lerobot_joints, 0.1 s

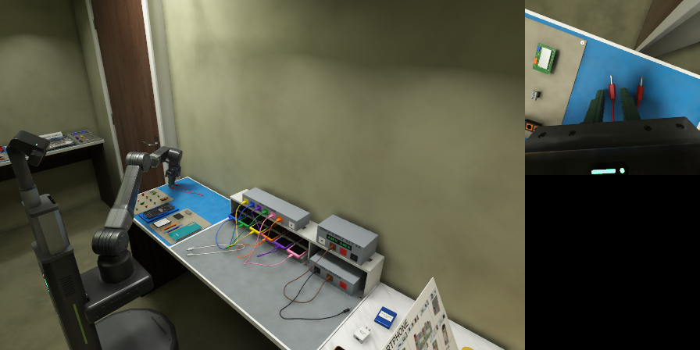R joints -39 62 33 15 82 -78, 632 448 34, -11 24 -96, 90 43 0, 24. Torso joints 324. Base. Camera -313 -1320 1013, 65 63 -43, 70 -71 1
{"j1.pos": -38.5, "j2.pos": 62.3, "j3.pos": 32.5, "j4.pos": 15.0, "j5.pos": 81.8, "j6.pos": -78.4, "grip.pos": 22, "t1.pos": 324.2, "forward.pos": 0.0, "left.pos": 0.0, "turn_left.pos": 0.0}

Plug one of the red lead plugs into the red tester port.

{"j1.pos": -38.6, "j2.pos": 63.0, "j3.pos": 33.5, "j4.pos": 15.0, "j5.pos": 80.2, "j6.pos": -78.8, "grip.pos": 22, "t1.pos": 324.2, "forward.pos": 0.1, "left.pos": 0.0, "turn_left.pos": 0.0}
